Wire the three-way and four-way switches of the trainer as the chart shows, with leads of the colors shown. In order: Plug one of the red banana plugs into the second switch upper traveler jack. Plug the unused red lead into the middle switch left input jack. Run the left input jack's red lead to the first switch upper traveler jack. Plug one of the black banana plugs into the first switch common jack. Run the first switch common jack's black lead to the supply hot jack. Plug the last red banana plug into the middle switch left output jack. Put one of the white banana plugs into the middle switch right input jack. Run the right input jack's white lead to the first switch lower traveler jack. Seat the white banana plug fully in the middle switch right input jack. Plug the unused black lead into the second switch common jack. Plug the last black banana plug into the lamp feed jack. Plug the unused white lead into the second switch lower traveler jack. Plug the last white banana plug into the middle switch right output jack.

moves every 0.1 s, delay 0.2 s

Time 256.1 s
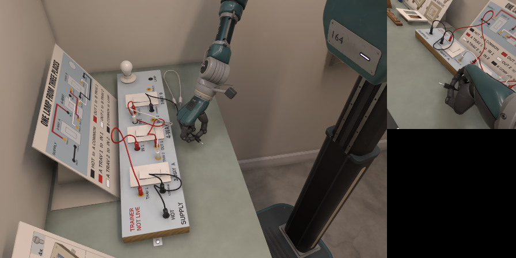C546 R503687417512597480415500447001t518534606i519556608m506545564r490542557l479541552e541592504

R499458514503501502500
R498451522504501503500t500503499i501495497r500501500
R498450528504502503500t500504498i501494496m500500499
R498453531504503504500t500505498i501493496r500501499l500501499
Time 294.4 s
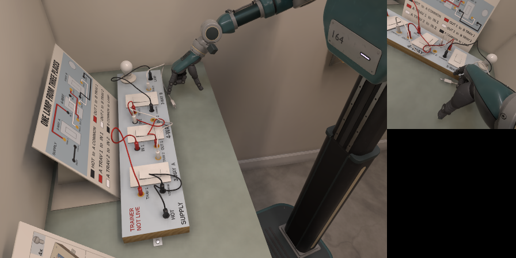C546 R495682474507597476402503483072t515488623i515606623m506543574r490540566l479539559e589604503

hold
hold
hold
R500500498
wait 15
R499508498
R498516498
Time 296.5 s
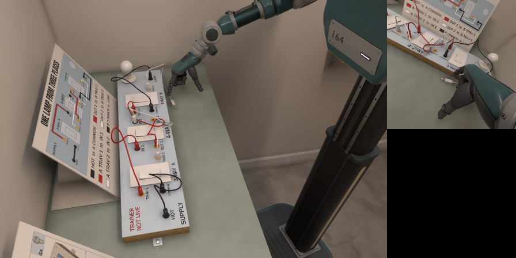C546 R495683474507597476401503483072t515488623i515606623m506543574r490540566l479539559e589604503

R497518499
R496514498
R497510498
R499507499
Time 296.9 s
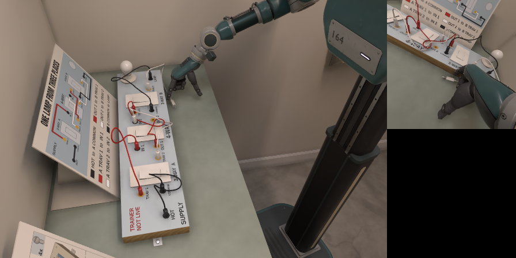C546 R494689473507597476401503483072t515488623i515606623m506543574r490540566l479539559e587607501

R503506500500500501500
R507505500
R514503501
R519502502
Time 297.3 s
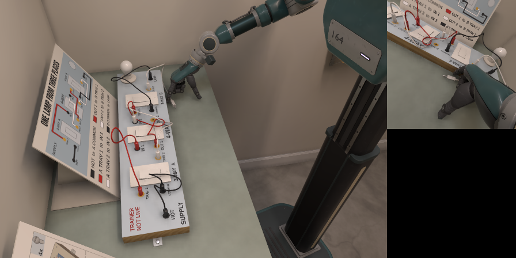C546 R495692474507597476401503483072t515488623i515606623m506543574r490540566l479539559e587608500

R522501503
R522500503
R519500502
R515500501
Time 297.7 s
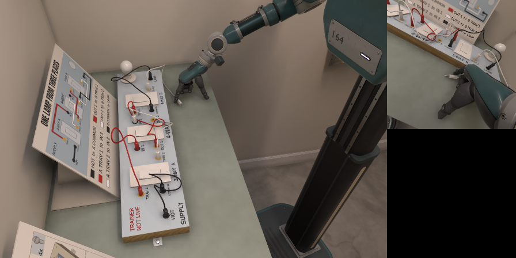C546 R504693476506597476401502483072t515488623i515606623m506543574r490540566l479539559e594606500

R508500500
hold
hold
hold
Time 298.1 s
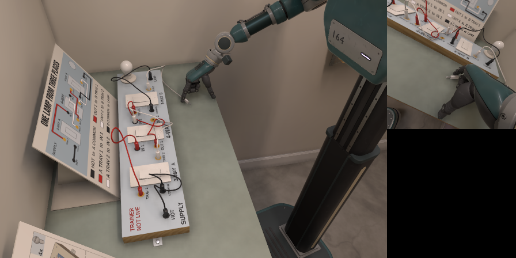C546 R508693476506597476401502483072t515488623i515606623m506543574r490540566l479539559e597604500

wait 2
R500492499t500504502i500496502
R500485499t500510502i500487502
R498488499t500514501i500482497
R495495500t500511500
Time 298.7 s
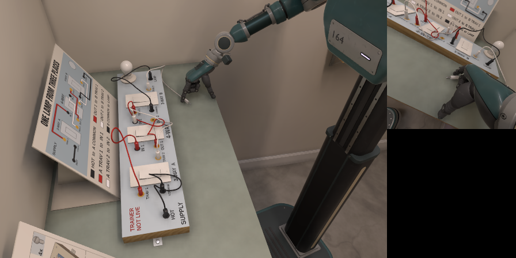C546 R507691476506597476402502483068t515490624i515604624m506543574r490540566l479539559e598602501

R494499500t500508496i500490489
R494499500t500509490i501490485
R494499500t500512483i501489488
R494499500t500509486i501490494
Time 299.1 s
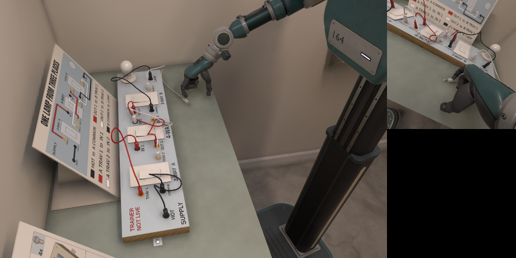C546 R506689477507597476402502483043t515505623i515583617m506543574r490540566l479539559e596602502

R494500500t501510491i501491499
R495499501t501510497i501495500
R495499501500500501500t501510499i500495500
R494499500t500500499i500498499r500500499
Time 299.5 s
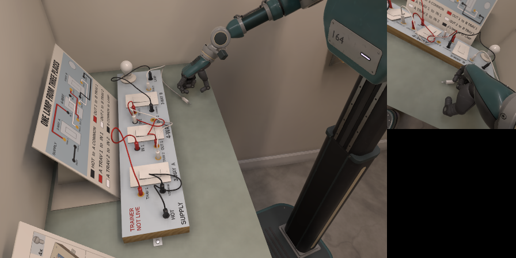C546 R503688477507597476402502483023t516519607i517570608m506543574r490540566l479539559e594603502

R494499500t500496500i500498500r500500499
R494499500t500499500r499500500
R495499500t500503500r500500501
R495499500t500505500
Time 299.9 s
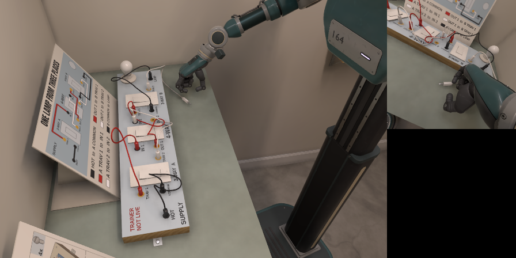C546 R501688478506597476402501483019t517521606i517567608m506543574r490540566l479539559e592603502

R494499500t500501500i500499500
R494499500t501503499i501495498m500500499r500500498l500500499
R494499500t500501500i500500499m500500501r500500499l500499500
R495499500t500502499i500499499m500501500l500499500
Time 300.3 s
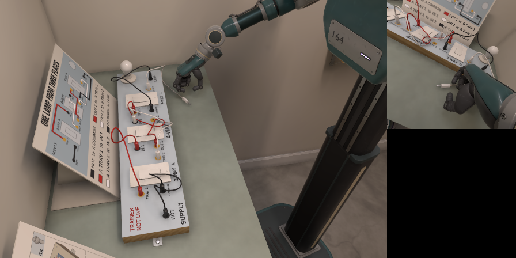C546 R498688479506597476401501483015t517525606i517566608m506543574r490540566l479539559e590604502

Rt500501500i499503501m500500501r500500501l500500501
hold
R500500499i500501501
hold
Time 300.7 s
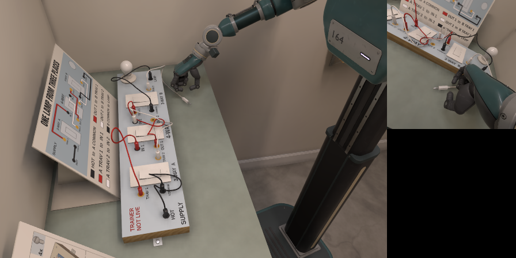C546 R497688479506597476402501483012t517527606i517566607m507543574r490540566l479539560e589604503

hold
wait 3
R499504496500493501500
R498510494500486501500
R496513493500482500500
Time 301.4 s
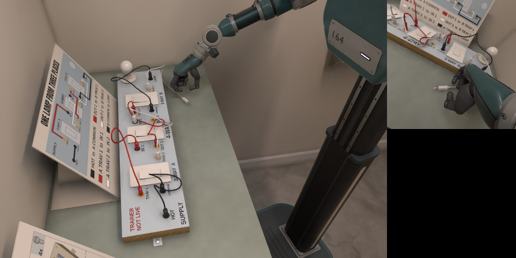C546 R497689479506597476402501479012t517528606i518566608m507543575r490540566l478539560e588604503

R496514493501482500500
R496513493501484501500
R498513494500488500500
R499510496500493500500
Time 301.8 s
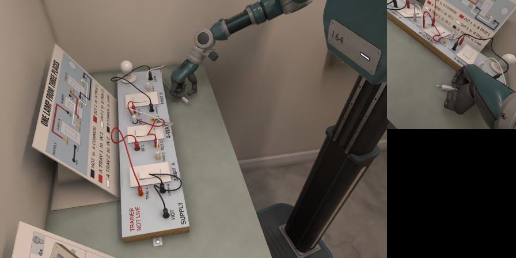C546 R495695476511597478410500455012t517528606i518566608m507543575r490540566l478539560e581609501

R500507498
hold
hold
Rt500502501i500497500
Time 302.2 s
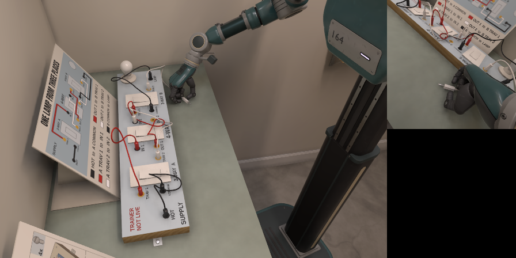C546 R495697475512597478413500450012t517528605i518566608m507543575r490540566l478539560e578611499

Rt500504501i500495500
hold
R501502499t500504501i501495500
Ri501495500
Ri501495500
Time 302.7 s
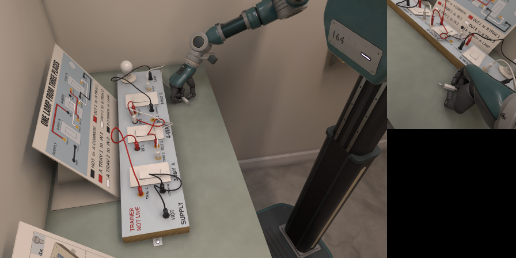C546 R495697475513597478413500450007t518530606i518562608m507543574r490540566l478539560e578611499

Rt499503500i500495500
Rt499503500i500495500
Rt500501500i500499499
Rt501504498i501496497m500500498r500500498l501500498
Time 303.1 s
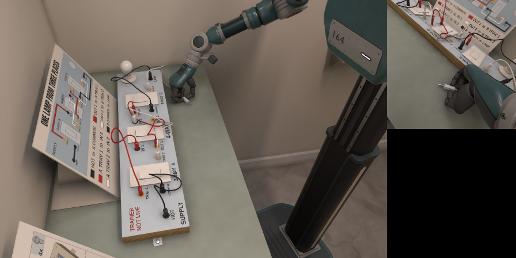C546 R495697475513597478413500450003t518532606i519557608m507543574r490540566l478539560e578611499

Rt501508496i502493495m500500497r500500497l501500497
Ri502492495m500500497
Rt500503499i501495498m500500497r500500497l501500497
R500499498t499500500i499497499m500500497r500500497
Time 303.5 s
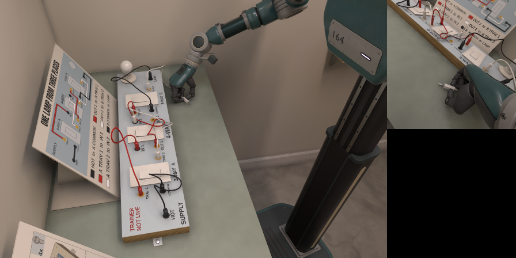C546 R495697475513597478413500450001t518534605i519556607m507543572r490540564l479539558e578611499

R501495498m500500497l500501498
R501492499t500501499m500501498r500501499
R500489499t500503499i501495499
R500486499t500504498i501495498m500500499r500501499l500501499
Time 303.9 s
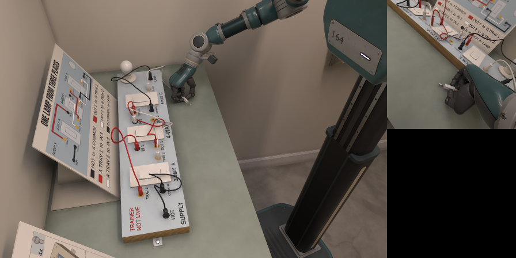C546 R495696475513597478413500450001t518534606i519556607m507543569r490540561l479540555e579610500

R501483499m500500498r500501498l500501498
R501481500t500504498m500500497r500501497
R501483499l500501498
R500489499m500501498r499501498
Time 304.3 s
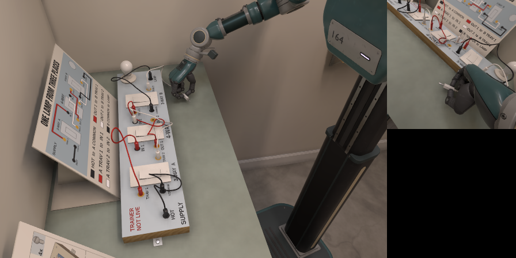C546 R495690475512597479413500450000t518534606i519556608m507544567r490541559l479541553e580606503

hold
hold
hold
R501494497501499500500
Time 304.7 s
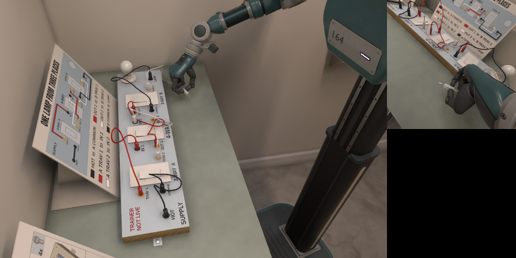C546 R495686475513597479413500450001t518534606i519556608m507545564r490542557l478542552e581605504

R501488494503499500500
R500480488508497500500
R499474482513494499500
R497472476517493500500i501494497m500500499
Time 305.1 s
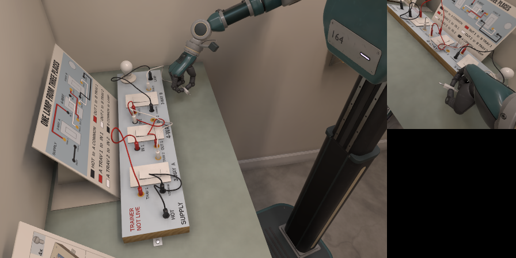C546 R495682474513598484414503448001t518534606i519556608m507545564r490542557l478542552e580600506

R495474472518493500500t499505498r500501499l500500499
R492476469517494503500t500506497i502493496
R488478468517495506500t500507496i502492495
R485483468516496511500t500506497i501493496r500500499
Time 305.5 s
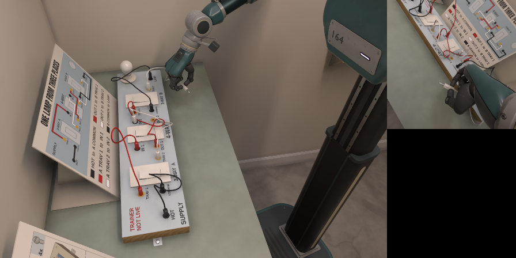C546 R492671464512599510420516443001t518534606i519555608m507545563r490543557l478542551e571592511

R482487469514495515500t500503498i500495497e484519490
R481491472513492519500i500495497e491522488
R479495475513488522500t500504498e497525486
R475500478514484525500e501526484
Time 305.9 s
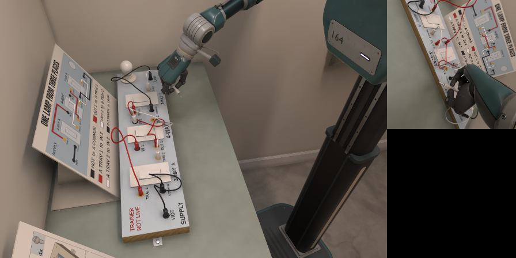C546 R484666452491594532421513440001t518534606i519555608m507545563r490543556l478542551e565599507

R472505482515481526500t500505498i501494496e504525484
R472511488514480526500t500506498i501493496e507522485
R474517493512481523500t500507497i501492495
R481517497508488514500t500508496i502491494
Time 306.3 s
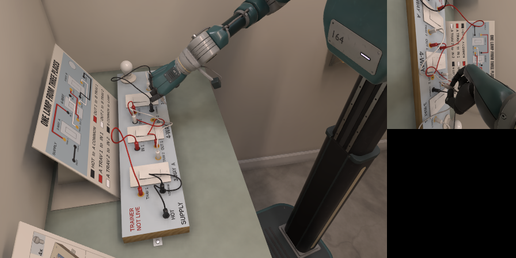C546 R471667445451576542436501423001t518534606i519555608m507545563r490543556l478542551e566610500

R489515500503495506500t500509496i502490494
R495508501
Rt500506497i501493496m500500499
Rt500503498i501495497
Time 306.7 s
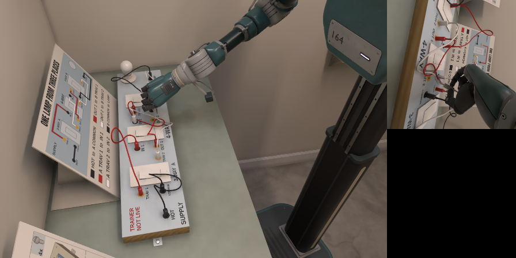C546 R464673445437566541445499417001t518534606i519555608m507545563r490543556l478542551e567615496

hold
Rm500500501
R501500499
hold
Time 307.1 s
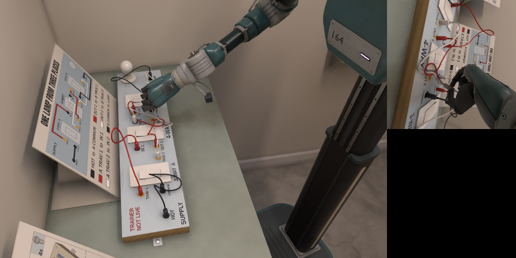C546 R464673445437566541445499417001t518534606i519555608m507545562r490543556l478542551e567615496

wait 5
R501499500
hold
hold
hold
R501507501502499501500
R500514501503498501500
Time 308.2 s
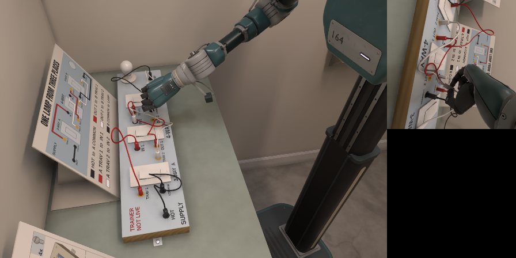C546 R464673445437566541445499417001t518534606i519555608m507545563r490543556l478542551e567615496

R500516500503499501500
R499513498503499501500
R499509496
R498504495
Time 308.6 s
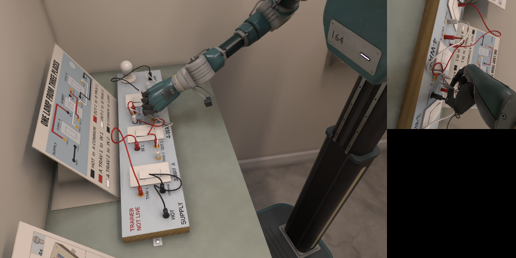C546 R464678446435564542446502416001t518534606i519555608m507545563r490543556l478542551e568619493

R499502496
R499501497
R500502498
R501502499
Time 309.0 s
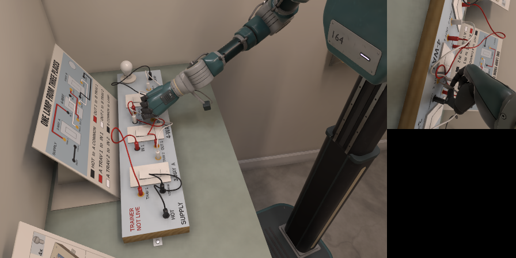C546 R463680444435563543447502415001t518534606i519555608m507545563r490543556l478542551e567620491

R502502499
Ri501494496r500500501
Rt500505498i502493496
Ri502492495
Rt500507497i502491494m500500499r500500499
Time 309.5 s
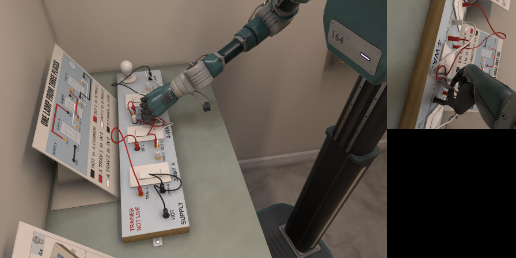C546 R463680444435563542447502415001t518534606i519555608m507545563r490543556l478542551e567621491

R502499500t500508496i501490493
R502497499
R502497499t501507497i502491495
R502499498t500504498i501494496
